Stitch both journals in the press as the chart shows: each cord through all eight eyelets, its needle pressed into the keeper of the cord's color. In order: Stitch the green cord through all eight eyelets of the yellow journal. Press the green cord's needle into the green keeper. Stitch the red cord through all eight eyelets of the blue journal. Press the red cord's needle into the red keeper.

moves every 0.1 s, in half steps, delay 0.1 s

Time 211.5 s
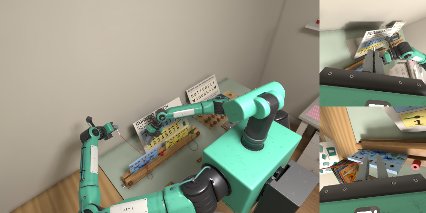C541 R460773472453579461561561550018e580723501 L423719461537554576581441502003e424705330

R490500525 L489392481526506512500
R491500521 L497390484528506511500
R495500512 L504392489528506511500
R498500507 L511388491528506511500
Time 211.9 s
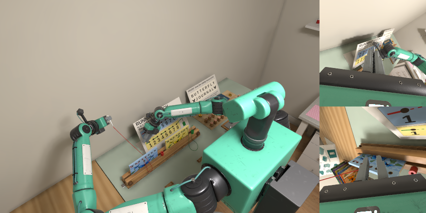C541 R458774478453579461561561550018e577722500 L419696457536540584585449487003e424702325

R501500502 L519388494526504512500e495482507
R503500500 L527392498526504512500
R502500499 L533392501526506512500
R502502499 L538396504525506510500
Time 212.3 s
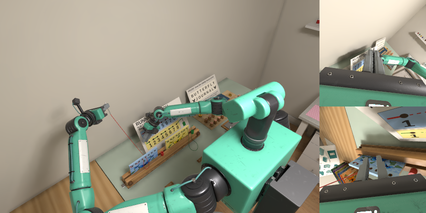C541 R457774479453579461561561550018e576722499 L422672456537526589589461475003e423698326

L543396507525506510500e495490528
R503500500 L548396506526504512500e495486534
R502500499 L548396506525504510500e494484536
L546398505525506510500e496486541
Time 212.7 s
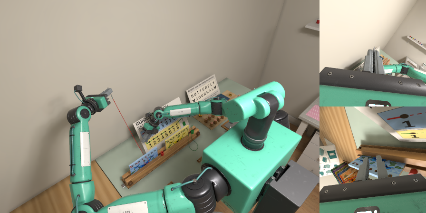C541 R457775478453579461561561550018e576723499 L430649457539512591590474465003e422695332

R502500499 L546402505525506510500e496486548
L539418506519504507500e497484539
R502500499 L528442505514502504500
L517466501508502503500
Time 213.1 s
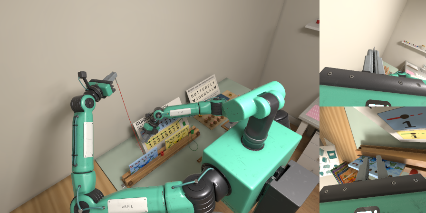C541 R456775478453579461561561550018e576723499 L439629459542499591590487458003e421691340

hold
hold
hold
hold
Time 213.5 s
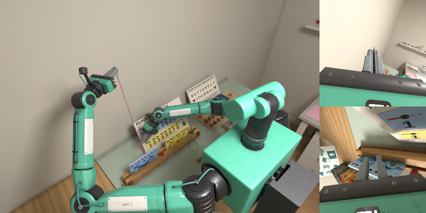C541 R456775478453579461561561550018e576723499 L441625459543496590590490457003e421690342

L506498500
hold
L507498499
L507498499
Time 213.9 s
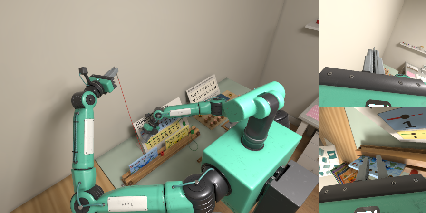C541 R456775478452579461561561550018e576723499 L441625459543496590590490457003e421690342

hold
hold
hold
hold
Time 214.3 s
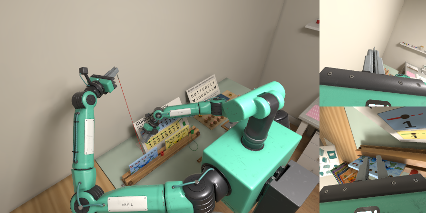C541 R456775478453579461561561550018e576723499 L441625459543496590590490457003e421690342

hold
hold
L506500500501500502500
L507514502502502506500
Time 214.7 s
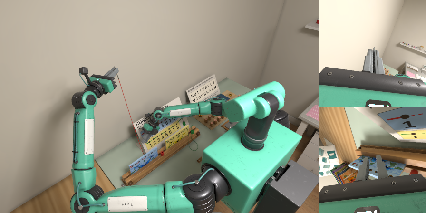C541 R456775478453579461561561550018e576723499 L441625459543496590590490457003e421690342

L508534503503508513500
L511558506504514520500
L513580510505516527500
L513588510506518532500e509548513
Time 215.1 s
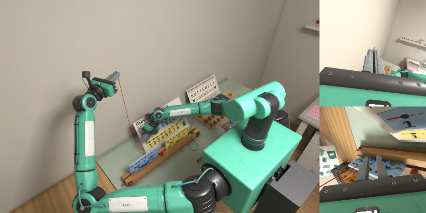C541 R456775478452579461561561550018e576723499 L442633460548498588588499452003e422696343

L515588508507520533500e510544515
L515588508506520532500e511542519
L513590510506520532500e511540519
L513590510506518532500e511536519
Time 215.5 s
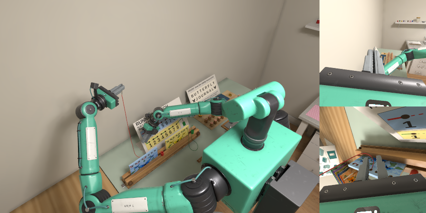C541 R456775478452579461561561550018e576723499 L444653462560507580577522440003e424706345

L511590509506518532500e512532516
L511590506507520533500e512528516
R503498497 L512592505507520533500e512528516
L511590506506518532500e510524515
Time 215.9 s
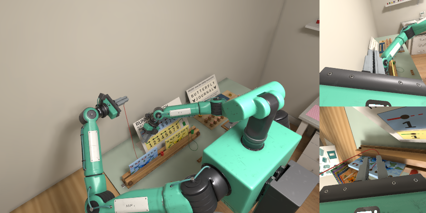C541 R456775478452579461561561550018e576723499 L446673463568518571560543432003e427714348

L511590506506518532500e510524515
L510592505506518532500e509522513
L510590502506518532500e509518511
L508590501507520533500e509516511
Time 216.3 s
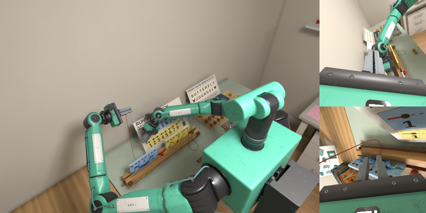C541 R456776478453579461561561550018e576723499 L448694465572531562537558428003e429719350

L508592501506520532500
L507590499506518532500
L507592496506518532500
L506590495506518532500
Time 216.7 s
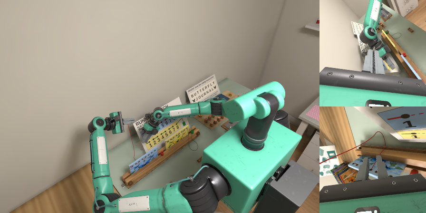C541 R456775478453579461561561550018e576723499 L449715465572545553511569428003e431723351

L506592495507518533500e506512500
L506592495507518533500
L505590493506518532500
L505590490506520532500
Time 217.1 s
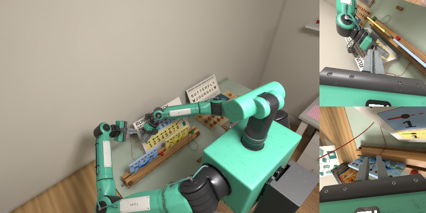C541 R456775478453579461561561550018e576723499 L449736464566559547484572433003e433727350

L505590490507520533500
L503588492507518533500
L506590492508518530500
R502500499 L511592498506516529500e511518501
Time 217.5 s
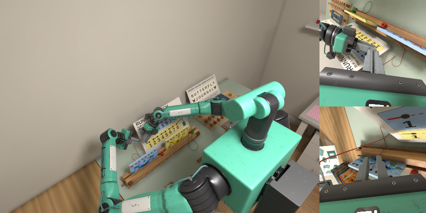C541 R456775478453579461561561550018e576723499 L450756462557571541457568441003e435731348

R500504497 L521592506505512524500e514520507
R498508494 L533584514503508516500
R495510491 L543572519
R496510493 L538552517
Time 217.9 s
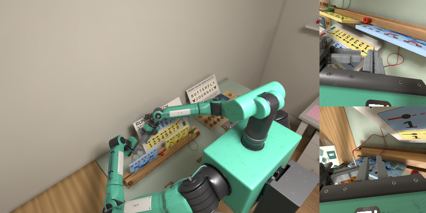C541 R455777478452579461561561550018e575723498 L454777463549578539440562449003e438736349

R499506496 L526534512
R500502497 L514516507
L507502502
hold
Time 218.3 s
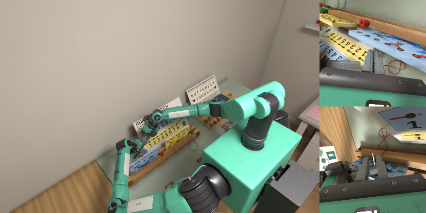C541 R454779477452579461561561550018e573724497 L460785466548579538440562449003e441740352

hold
hold
hold
L499498498
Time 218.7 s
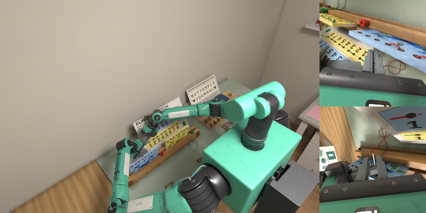C541 R454779477452579461561561550018e573724497 L460785466548579539440562449003e441740352

hold
L502496499
hold
hold
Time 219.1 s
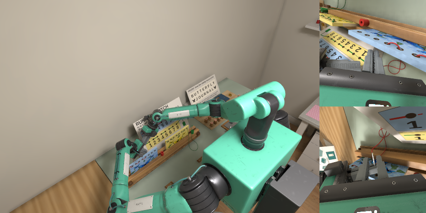C541 R454779477452579461561561550018e573724497 L459785466548579539440562449003e441740351

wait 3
R499506493
R495514488
R490520485497502500500
R490520485 L502498499
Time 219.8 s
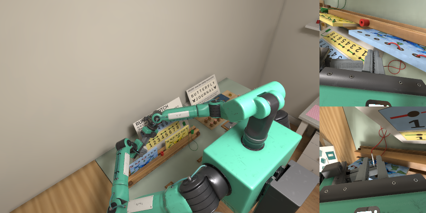C541 R453780475453579461561561550018e572725496 L459785466548579539440562449003e441740351

R494516490
R499508496
hold
hold
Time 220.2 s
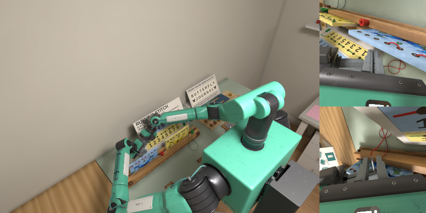C541 R451784473452579461562562549018e570727493 L459785466548579539440562449003e441740351

R502496499500500500482
hold
hold
hold
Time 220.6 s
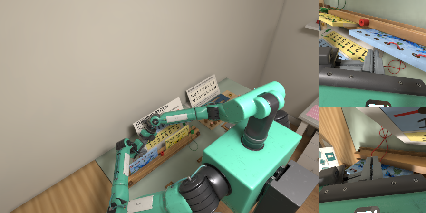C541 R451784473452579461562562549003e570727493 L459785466548579539440562449003e441740351

R504498499 L503498500501500502515
hold
hold
hold
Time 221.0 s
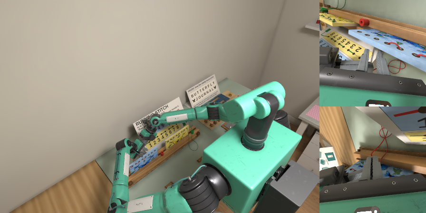C541 R451784473452579461562562549002e570727493 L459785466548579539440562450018e441740351

R503498500
hold
hold
hold
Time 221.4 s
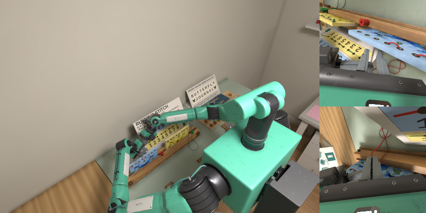C541 R451784473452579461562562549002e570727493 L459785466548579539439562450018e441740351

L496486493
R505498496 L487472485
R506498495501498502500 L478452474498502501500
R509498492 L480442462
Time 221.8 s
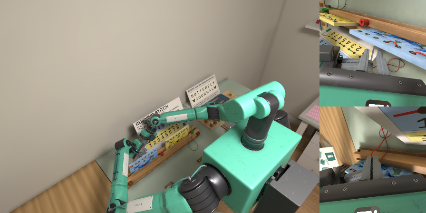C541 R451784473452579460562562548003e570727493 L457782464548579539439562450018e440739350

R517498483501500502500 L507458447
R525498473 L541488441
R529496470 L552518463
R529496472 L549538495
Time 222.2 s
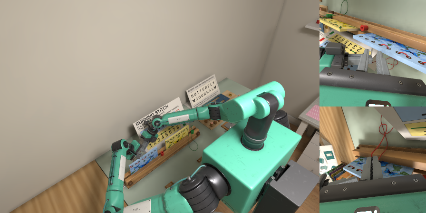C541 R454784469452579461561562550003e573728495 L458775454547579538439561450018e437736340

R523498478 L540544516
R517500483 L528540521
R512498487 L517526514
R509498492 L510512505
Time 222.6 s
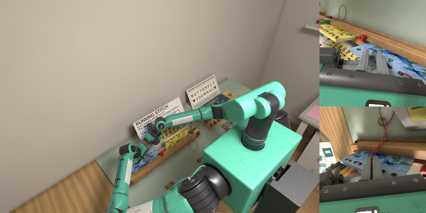C541 R459784464452579461561562549003e577728496 L467783455548579538439561450018e441740341

hold
R503498497
L503498500500500500482
hold
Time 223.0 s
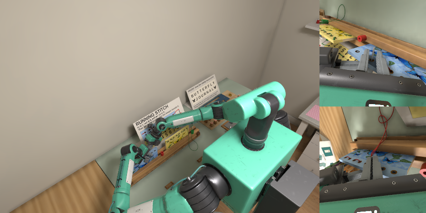C541 R459784463452579461561562549003e578729496 L467785455548579538439561450018e441741341

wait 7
R502496499
hold
hold
hold
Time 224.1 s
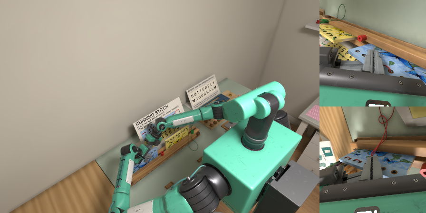C541 R459784463452579461561562550003e578728497 L467785456548579538439561449002e441741341

R502498499500500500515
hold
hold
hold
R507492502 L509498492
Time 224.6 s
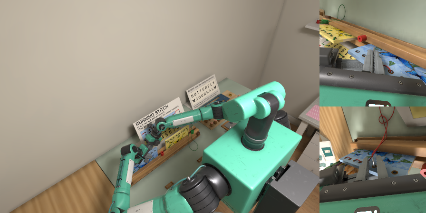C541 R459784463452579461561562550018e577728496 L468785456548579538439561450002e441741341

R514482507 L519498479
R522468513 L531494463499498498500
R530458519 L543484449499498496500
R531456518 L544462447498494489500e492486451
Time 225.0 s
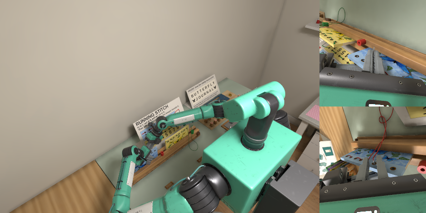C541 R461781465452579461561562549018e580727499 L471785451548579538439561449002e441741337

R528466511 L532430457498488476500
R524474503 L516408463495484467500
R524482495 L498402470494482466500
R526488491 L480400477494482466500
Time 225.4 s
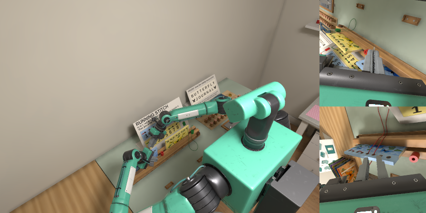C541 R467773467452579461561562550018e586724503 L477772441556572541454568443003e439737326

R525494486 L466400485495482467500
R527500485 L452398491495482467500
R527502482 L447398493495482467500
R526502481 L447398493495482467500e485470492
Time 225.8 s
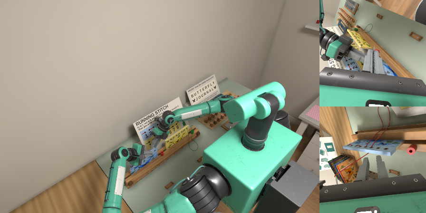C541 R472772465452579461561562550018e590723505 L470750437566558547481574435003e436731320

R527500482 L447398493495482467500e486470493
R527500482 L448396492495482467500e489474496
R526500481 L452398494495482467500e490478498
R527502479 L458396497495482467500e489478499
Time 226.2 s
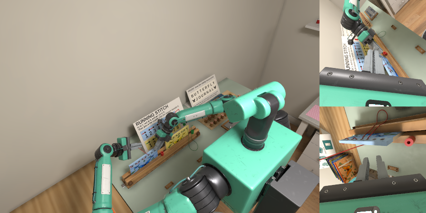C541 R477773461452579461561562550018e594724505 L457728436572543554509572431003e434724317

R528502481 L465396499495482467500
R527502482500498497500 L473394499495482467500
R523502483 L480394501495482467500
R515502487500500500500 L487394503495482467500e490476501
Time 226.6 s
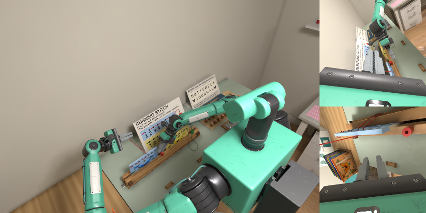C541 R482774457453579461561561550018e597725506 L449705436573528563536563431003e432719316

R509502492 L497396505495482467500e490474498
L507394508497482469500e490476501
R503500497 L513392510497480469500
L523392512495480467500
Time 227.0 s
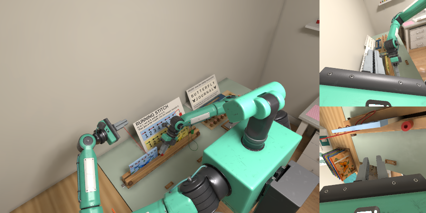C541 R484774455453579461562561550018e598725506 L447682437568513572559548435003e429713315

R503500497 L533392514495482467500
R502500499 L539394514495482467500e487460509
R502500499 L540394516495482467500e485450510
R502500499 L541394514495482467500e485442513
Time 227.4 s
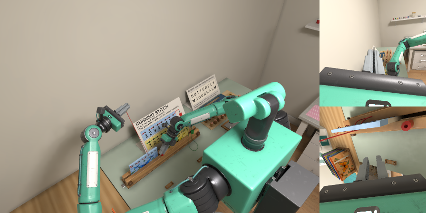C541 R484775454453579461562561550018e598726506 L452659440559500581578528444003e427706316

R502502499 L540398516495482470500e485436516
R502502499 L535412512496484474500e488438513
L525438508497488481500
L517464504498494489500
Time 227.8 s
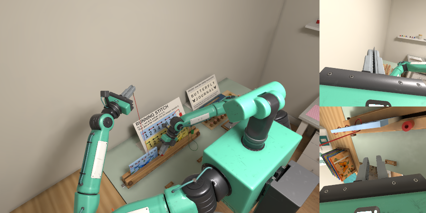C541 R484775454453579461562561550018e598726505 L460637444546492588589507454003e424692318

hold
hold
hold
hold
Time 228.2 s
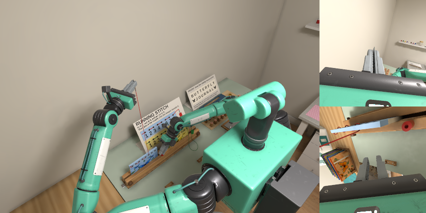C541 R484775454453579461562561550018e598726505 L461633444544490589590502456003e423688318

hold
hold
L506498500
L506498500
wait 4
L508516501496498498500
L510536502488496495500
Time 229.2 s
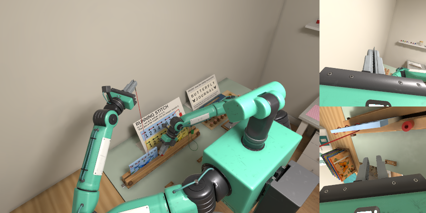C541 R484775454453579461562561550018e598726505 L462633444544490589590502456003e423688318

L511564504479496491500
L514588504473494487500
L517602504469494485500e508488475
L517604504466494485500
